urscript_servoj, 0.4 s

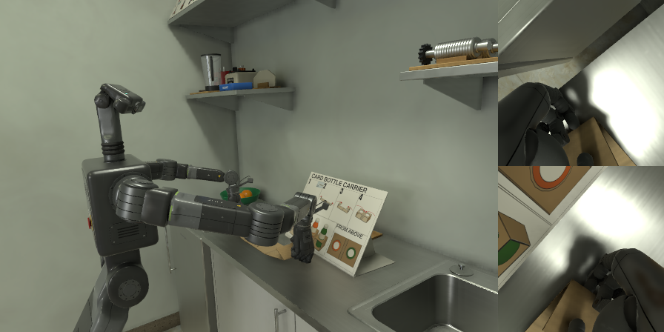R joints 73 31 -82 67 86 -78 122, 560 -138 940, -3 74 -67, 3 -67 -74, 17, tips 17 25 106, 17 70 108, 6 44 74, -10 40 66, -21 39 59. L joints 77 45 -90 70 -86 74 -65, 548 256 939, 3 -74 -67, 2 -67 74, 16, tips 17 -25 106, 17 -69 108, 6 -43 74, -10 -40 66, -21 -39 60. Torso joints 384. Base. Camera -130 -1118 1507, 46 87 -19, 88 -47 -6
servoj([1.2807, 0.5369, -1.4243, 1.1708, 1.5011, -1.3615, 2.1364]) # right
rq_move(210) # right
set_thumb([0.017, 0.025, 0.106]) # right
set_index([0.017, 0.070, 0.108]) # right
set_middle([0.006, 0.044, 0.074]) # right
set_ring([-0.010, 0.040, 0.066]) # right
set_little([-0.021, 0.039, 0.059]) # right
servoj([1.3493, 0.7770, -1.5684, 1.2138, -1.4952, 1.2854, -1.1318]) # left
rq_move(212) # left
set_thumb([0.017, -0.025, 0.106]) # left
set_index([0.017, -0.069, 0.108]) # left
set_middle([0.006, -0.043, 0.074]) # left
set_ring([-0.010, -0.040, 0.066]) # left
set_little([-0.021, -0.039, 0.060]) # left
set_torso([0.384])
set_base([0.000, 0.000, 0.0000])

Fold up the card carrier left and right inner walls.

servoj([1.3693, 0.4519, -1.5340, 1.1878, 1.4067, -1.4555, 2.2777]) # right
rq_move(207) # right
set_thumb([0.017, 0.024, 0.107]) # right
set_index([0.017, 0.069, 0.108]) # right
set_middle([0.006, 0.044, 0.075]) # right
set_little([-0.021, 0.039, 0.060]) # right
servoj([1.4313, 0.7028, -1.6506, 1.2716, -1.6403, 1.3828, -0.9534]) # left
rq_move(210) # left
set_thumb([0.017, -0.024, 0.107]) # left
set_middle([0.007, -0.044, 0.075]) # left
set_little([-0.021, -0.039, 0.059]) # left
set_base([0.000, 0.000, -0.0003])
